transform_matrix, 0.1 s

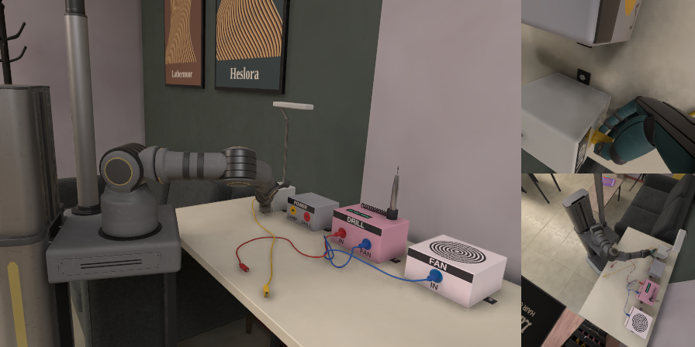R 517 369 44, 19 98 2, 2 1 -100, 11, tips 10 28 104, 17 52 106, 1 52 105. Base. Camera 126 -906 460, 27 93 -23, 96 -27 4
matrix: 0.982 0.015 0.188 0.517 -0.189 0.014 0.982 0.369 0.012 -1.000 0.017 0.044; gripper: 0.011; thumb: 0.010 0.028 0.104; index: 0.017 0.052 0.106; middle: 0.001 0.052 0.105
base: 0.000 0.000 0.000

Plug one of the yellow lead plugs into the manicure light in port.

matrix: 0.981 0.015 0.193 0.513 -0.193 0.008 0.981 0.355 0.013 -1.000 0.011 0.046; gripper: 0.024; thumb: 0.012 0.022 0.104; index: 0.017 0.057 0.106; middle: 0.002 0.060 0.105
